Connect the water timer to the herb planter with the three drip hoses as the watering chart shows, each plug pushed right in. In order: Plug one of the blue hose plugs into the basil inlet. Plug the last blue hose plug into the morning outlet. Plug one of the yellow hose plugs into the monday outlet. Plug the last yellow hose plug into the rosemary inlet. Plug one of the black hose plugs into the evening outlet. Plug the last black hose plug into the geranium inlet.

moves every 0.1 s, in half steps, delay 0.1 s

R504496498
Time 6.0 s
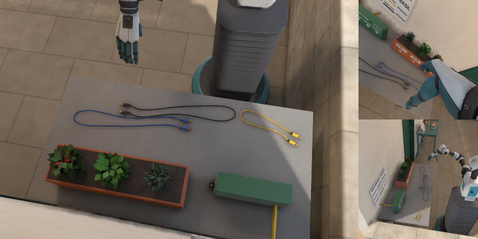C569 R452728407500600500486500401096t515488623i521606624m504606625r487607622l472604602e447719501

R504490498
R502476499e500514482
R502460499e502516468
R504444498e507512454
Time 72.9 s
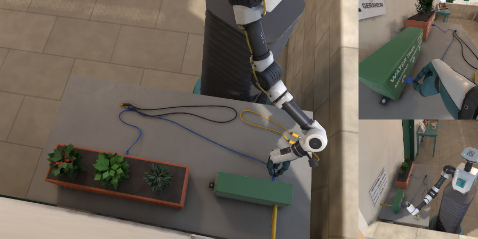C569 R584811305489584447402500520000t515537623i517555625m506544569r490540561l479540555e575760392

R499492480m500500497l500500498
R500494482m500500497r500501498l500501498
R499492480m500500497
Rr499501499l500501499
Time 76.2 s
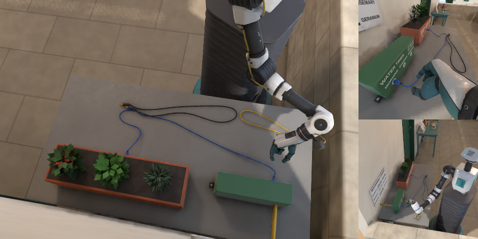C569 R587797317490584447402500519016t515525624i515568625m506544574r490540566l479539559e572766402

R498492510 B465514529
B455518537
B451521541
B451520540
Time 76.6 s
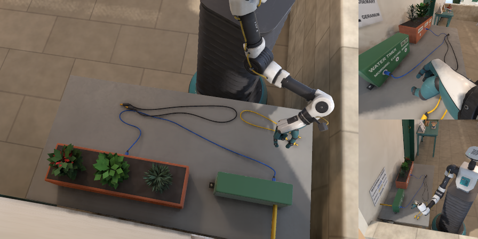C569 R593797335495584446401500510016t515525624i515568625m506544574r490540566l479539559e570767416

B457517536
B469513527
B483507515
hold
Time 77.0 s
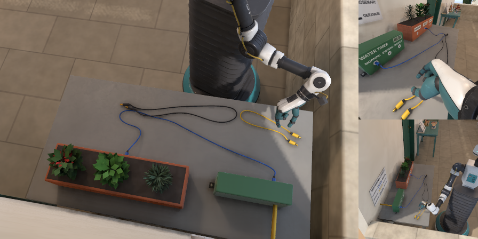C569 R597796354500584445400501500016t515525624i515568625m506544574r490540566l479539559e567766433

hold
hold
hold
hold
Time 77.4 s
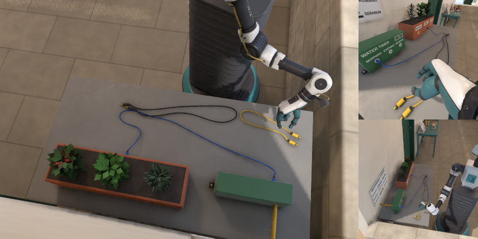C569 R599798352500584446400500500016t515525624i515568625m506544574r490540566l479539559e567766434

hold
hold
hold
hold
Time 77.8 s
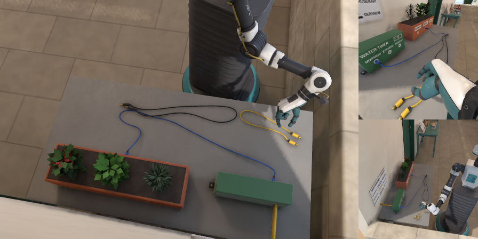C569 R598797354500584446400500500016t515525624i515568625m506544574r490540566l479539559e567766434

hold
hold
R497500504500484500500
R496506502498468501500
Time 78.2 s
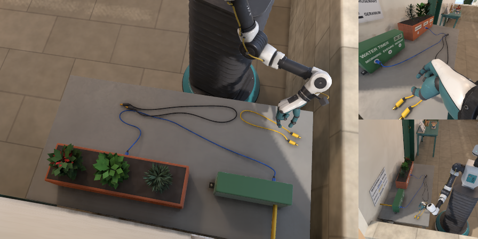C569 R598797353501584446400500499016t515525624i515568625m506544574r490540566l479539559e567766434

R493512499497460499500
R494514496497460499500
R494514496497460499500
R495514494497458499500
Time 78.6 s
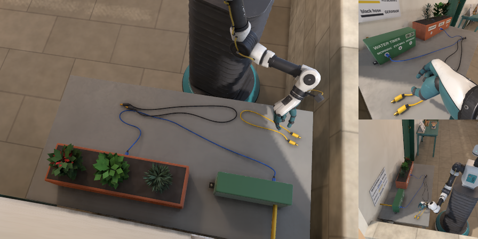C569 R598800353515583447404500473016t515525624i515568625m506544574r490540566l479539559e558771438

R495514494497460499500
R495516494500460500500
R496516495500460500500
R495514494497458499500
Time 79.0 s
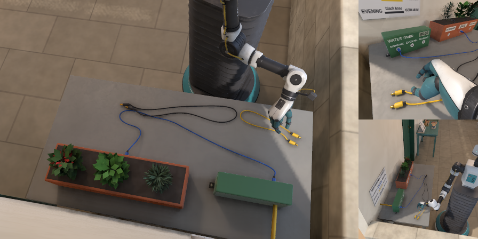C569 R598804351530583453415500447016t515525624i515568625m506544574r490540566l479539559e547774440

R497514493497458499500
R497514493499460498500
R499514494499460498500
R500512496499460498500
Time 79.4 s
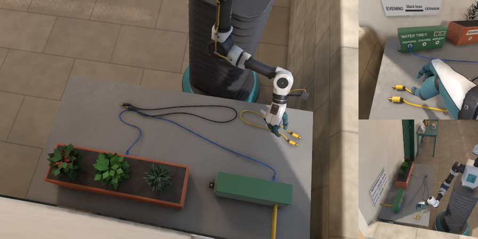C569 R597808350542583463434500425016t515525624i515568625m506544574r490540566l479539559e535774440

R500508496499466498500
R501504497499474498500
R502500499499484498500
hold
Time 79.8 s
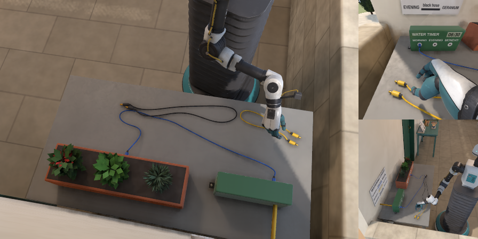C569 R598810349551582472452500412016t515525624i515568625m506544574r490540566l479539559e525773437

hold
hold
R526514485
R551530471
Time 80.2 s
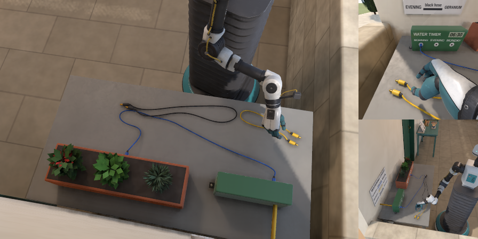C569 R598810349551582473453500412016t515525624i515568625m506544574r490540566l479539559e524772437

R562540468
R552540475499500503500
R532532484
R513522494
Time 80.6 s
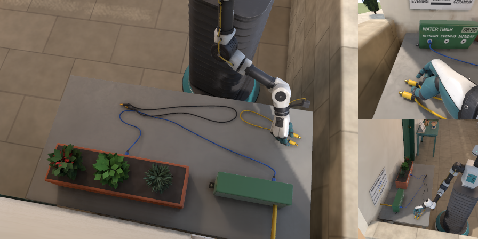C569 R609818343550582473453500412016t515525624i515568625m506544574r490540566l479539559e538773435

R503512501
R499502503
hold
Rt500504500i500496500
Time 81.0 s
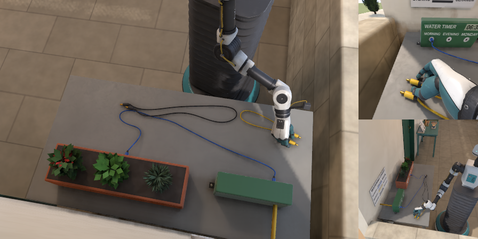C569 R610821342550582473453500412015t516525624i515568625m506544574r490540566l479539559e541772434

hold
Rt499504500i500496500
Rt499504500i500495500
Rt499504500
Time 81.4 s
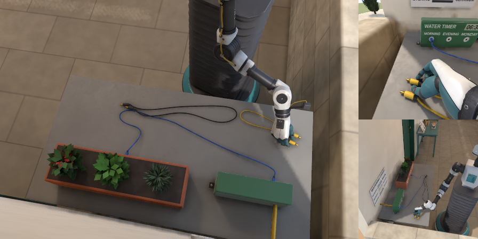C569 R610821342550582473453500412010t516529624i515564625m506544574r490540566l479539559e541772434

Rt499504500i500495500
Rt499505500i501495500
Rt499505500i501495500
Rt499504499i500496499
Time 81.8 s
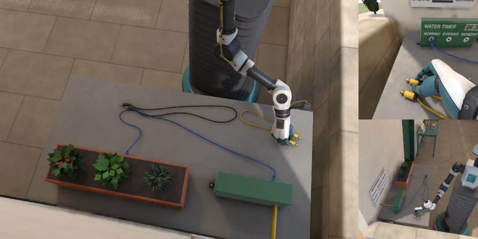C569 R609821342550582473453500412004t516532625i516559626m506544574r490540566l479539559e541772434

R501496502t500510496i501490496m500500498r500500498l500500499
R501492502t501517493i503484493m500500497r500500497l500500497
R501484502t500513495i502488495m500500497
R501474502t500508498i501493498m500500497r500500497l501501497
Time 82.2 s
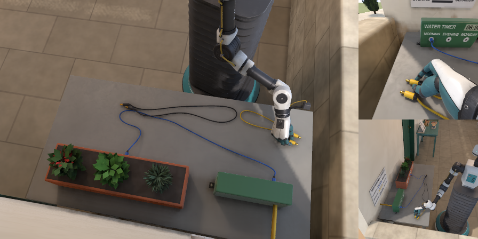C569 R609820342550582473453500412002t516534624i516557625m506544572r490540564l479539557e541772434

R501456502m500500497r500500497
R501438502t501508498m500500497r500500497l501501498
R500426500m500500497r500500497l500500498
R500430500
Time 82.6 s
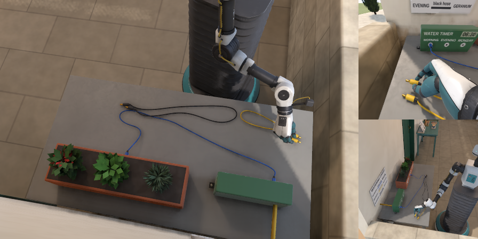C569 R610811342550582473453500412003t515533624i516558625m506544568r491540560l479540554e539772434

R501452502m500500497r499501498l500500498
hold
Rm500500497r500501498l500501498
hold
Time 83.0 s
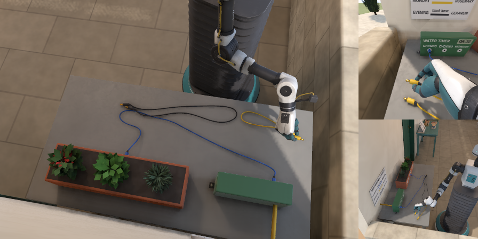C569 R609804342550582473453500412003t515533624i516558625m507544565r490541558l479540552e538772432

hold
R501496502t502508498m500501499r499502499l500501500
R498496501500502500500
R478492495500514500500
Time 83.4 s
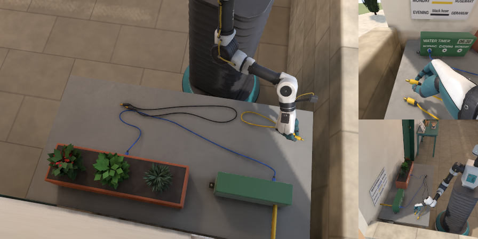C569 R609804342550582473453500412003t516533624i516558625m507545563r490542556l478542551e538772432

R455490490500528500500
R435490485500538500500
R425494483500540500500
R419496484500540500500
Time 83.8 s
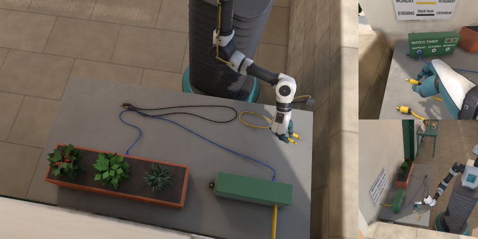C569 R600802339544582464436500423004t516533624i516558626m507545563r490543556l478542551e536771431

R417498484500538500500
R418502486500538500500t501509497
R420502485500540500500t501508498
R421502483500540500500
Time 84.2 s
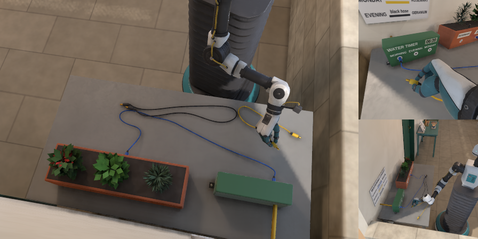C569 R583803335534582453418501442003t516534624i516558626m507545563r490543556l478542551e529770428

R420504481501540502500i502491497
R421506478501540502500i501492497
R423506477498538501500
R423508475498538501500
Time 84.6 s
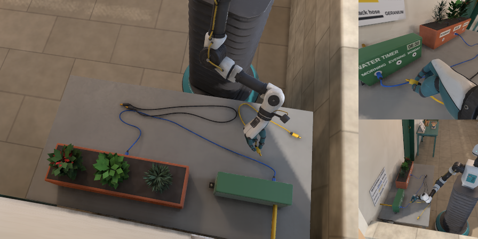C569 R566804331519582446406501467003t516533624i516558625m507545563r490543556l478542551e525767423

R424508470501540502500i501493498
R427506464501540502500t500509497i501492497
R430508460500540500500t501511497i502490497
R441510455500538500500t500508498i501493498
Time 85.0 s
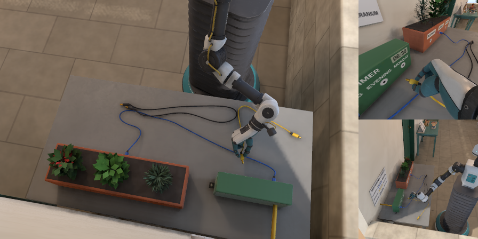C569 R550807324504582443400500494003t516534624i516558625m507545563r490543556l478542551e524763417

R455508453500538500500t501509497i502491497
R471506458500534500500t501511497i502488496
R484502468500526500500t501513496i502487495
R494500483500514500500t501515495i502485494
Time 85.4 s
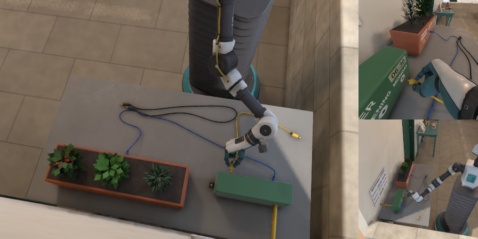C569 R541809314490582443402501519003t516534624i516558625m507545563r490543556l478542551e534758409

Rt502516494i503484493
Rt501511496i501489496m500500499
Rt500507498i500493498
Rt501507498
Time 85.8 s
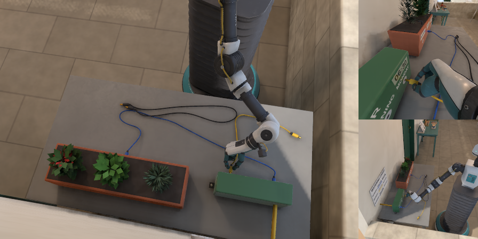C569 R540809313488582444403501522003t516534624i516557625m507545563r490543556l478542551e539756406

hold
R501496502
R501498502
R503500501
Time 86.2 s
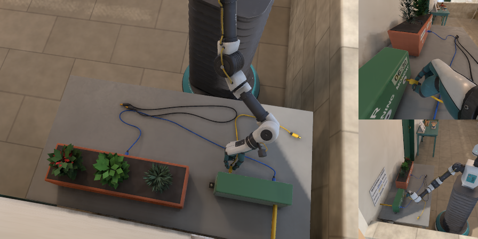C569 R540810313488582444402501522003t517534624i516558625m507545562r490543556l478542551e539756406

hold
hold
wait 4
R497494504
hold
